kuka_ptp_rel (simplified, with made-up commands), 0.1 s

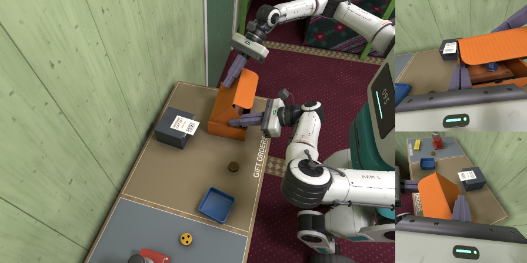R joints 89 52 -81 97 -78 52 -15, 584 -114 159, 40 63 -67, 84 -54 -1, 0. L joints 96 15 -109 118 -155 89 110, 538 2 97, 89 -7 -45, -8 -100 0, 2. Torso joints 261. Base. Camera 494 585 842, 17 -56 -81, -97 -23 -4

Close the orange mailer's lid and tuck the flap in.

R: PTP_REL {A1 -0.21, A2 -0.01, A3 -0.04, A4 -0.08, A5 -0.05, A6 -0.14, A7 -0.14}
L: PTP_REL {A1 -0.01, A2 0.02, A3 -0.01, A4 -0.05, A5 0.00, A6 -0.07, A7 -0.01}
L: GRIP(22.3)
